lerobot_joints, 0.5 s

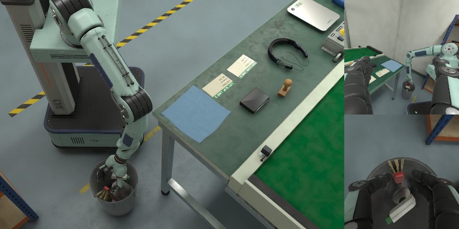R joints 54 96 -15 84 73 -37 128, 120 -559 299, -40 -33 -86, -67 74 3, 49, tips 0 -37 177, 15 34 178, -15 35 178. L joints 12 41 3 96 24 104 -64, 555 56 1068, -21 -98 -7, -95 19 25, 152, tips 0 92 177, 15 -91 178, -15 -91 178. Torso joints 469. Camera 367 -1194 1848, 4 56 -83, 100 -1 4
{"right_j1.pos": 54.3, "right_j2.pos": 96.4, "right_j3.pos": -15.3, "right_j4.pos": 83.7, "right_j5.pos": 72.9, "right_j6.pos": -37.4, "right_j7.pos": 127.6, "right_grip.pos": 32, "right_thumb_x.pos": 0.0, "right_thumb_y.pos": -36.5, "right_thumb_z.pos": 176.9, "right_index_x.pos": 15.2, "right_index_y.pos": 34.3, "right_index_z.pos": 178.1, "right_middle_x.pos": -15.2, "right_middle_y.pos": 34.8, "right_middle_z.pos": 178.2, "left_j1.pos": 11.6, "left_j2.pos": 40.9, "left_j3.pos": 3.0, "left_j4.pos": 96.3, "left_j5.pos": 24.1, "left_j6.pos": 103.6, "left_j7.pos": -63.9, "left_grip.pos": 100, "left_thumb_x.pos": 0.0, "left_thumb_y.pos": 92.1, "left_thumb_z.pos": 176.6, "left_index_x.pos": 15.2, "left_index_y.pos": -90.6, "left_index_z.pos": 178.0, "left_middle_x.pos": -15.2, "left_middle_y.pos": -90.6, "left_middle_z.pos": 178.0, "t1.pos": 469.2}

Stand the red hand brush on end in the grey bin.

{"right_j1.pos": 51.9, "right_j2.pos": 81.1, "right_j3.pos": -14.5, "right_j4.pos": 104.3, "right_j5.pos": 67.2, "right_j6.pos": -41.4, "right_j7.pos": 135.4, "right_grip.pos": 46, "right_thumb_x.pos": 0.0, "right_thumb_y.pos": -47.1, "right_thumb_z.pos": 177.0, "right_index_x.pos": 15.2, "right_index_y.pos": 45.8, "right_index_z.pos": 178.1, "right_middle_x.pos": -15.2, "right_middle_y.pos": 45.4, "right_middle_z.pos": 178.2, "left_j1.pos": 11.6, "left_j2.pos": 40.9, "left_j3.pos": 3.0, "left_j4.pos": 96.3, "left_j5.pos": 24.1, "left_j6.pos": 103.5, "left_j7.pos": -63.9, "left_grip.pos": 100, "left_thumb_x.pos": 0.0, "left_thumb_y.pos": 92.1, "left_thumb_z.pos": 176.5, "left_index_x.pos": 15.2, "left_index_y.pos": -90.6, "left_index_z.pos": 178.0, "left_middle_x.pos": -15.2, "left_middle_y.pos": -90.6, "left_middle_z.pos": 178.0, "t1.pos": 470.0}
